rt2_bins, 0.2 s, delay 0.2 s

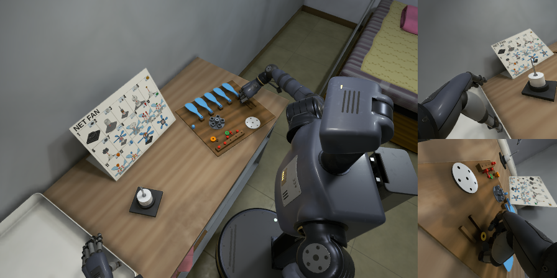R 220 -676 19, 31 -21 -93, 62 79 2, 17, tips 17 24 107, 17 69 108, 6 43 74, -10 40 66, -22 39 60. L 668 213 151, 16 -54 -82, -67 55 -50, 96, tips 15 12 123, 21 -106 124, 4 -106 125, -12 -107 122, -28 -104 102. Base. Camera 358 361 1088, 2 -57 -82, -99 -11 5

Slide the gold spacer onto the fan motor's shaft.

0 128 128 120 128 128 128 209 128 128 128 128 128 128 128 128 128 128 128 128 128 128 128 128 128 128 128 128 128 0 128 128 128 128 128 128 128 128 128 128 128 128 128 128 128 128 128 128
